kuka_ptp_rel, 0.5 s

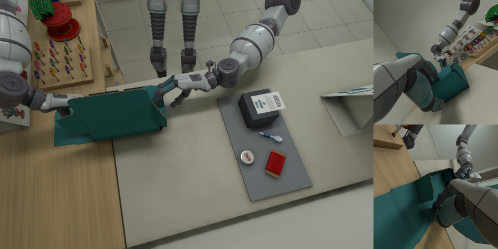R joints 60 47 -56 75 108 -72 -123, 723 -272 874, 40 26 -88, -56 83 -1, 0, tips 22 48 152, 31 65 154, 7 66 154. L joints 28 37 -38 100 114 -30 -86, 615 13 890, 39 -61 -68, -17 68 -71, 62, tips 21 -18 154, 30 -101 154, 5 -98 155. Torso joints 547. Base. Camera 1036 75 1633, -40 2 -92, -4 100 4

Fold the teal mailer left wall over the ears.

R: GRIP(0.1)
L: PTP_REL {A1 -0.04, A2 -0.46, A3 0.17, A4 -0.35, A5 0.17, A6 -0.28, A7 -0.42}
L: GRIP(59.2)
L: SET_index({index_x 0.4, index_y 2.2, index_z 0.0})
